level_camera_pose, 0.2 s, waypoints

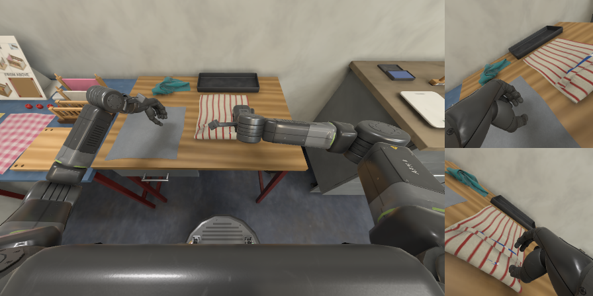R 60 467 420, -1 96 29, 2 -29 96, 38, tips 15 20 124, 24 74 125, 6 74 125, -10 40 66, -21 39 59. L -261 474 450, 25 97 -4, -17 0 -99, 26, tips 15 -26 125, 21 -67 125, 4 -67 125, -13 -68 122, -27 -70 109. Base. Head 0 54. Camera 1357, 0 84 54, 100 0 0
R515617355499596529502471596038t500500500i500500500m500500500r500500500l500500500 L435619362525597496483500401026t500500500i500500500m500500500r500500500l500500500 B500500500 E500500

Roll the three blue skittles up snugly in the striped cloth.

R513619352500594535503465594039t500499500 Lr500501500
